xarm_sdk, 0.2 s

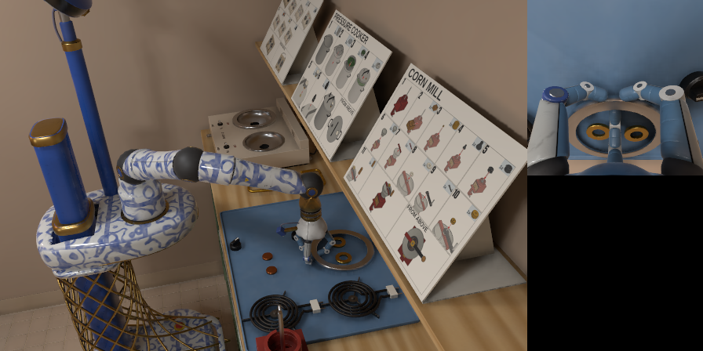R 549 -316 9, 0 0 -100, 49 87 0, 23, tips 0 -20 131, 16 6 131, -19 11 132. Base. Camera 264 -1502 1034, 11 85 -52, 98 -18 -8
arm.set_servo_cartesian([548.6, -316.1, 8.9, 179.7, -0.1, 150.6])
arm.set_gripper_position(137)
arm.move_thumb(0.0, -19.8, 130.9)
arm.move_index(15.8, 6.3, 130.7)
arm.move_middle(-18.8, 10.6, 131.9)
base.move(0.0, 0.0, 0.0)

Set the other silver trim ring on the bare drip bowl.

arm.set_servo_cartesian([547.2, -309.1, 25.6, 179.7, -0.1, 150.6])
arm.set_gripper_position(47)
arm.move_thumb(0.0, -16.3, 128.9)
arm.move_index(8.9, 8.3, 127.7)
arm.move_middle(-8.6, 4.4, 125.7)
base.move(0.0, 0.1, 0.0)
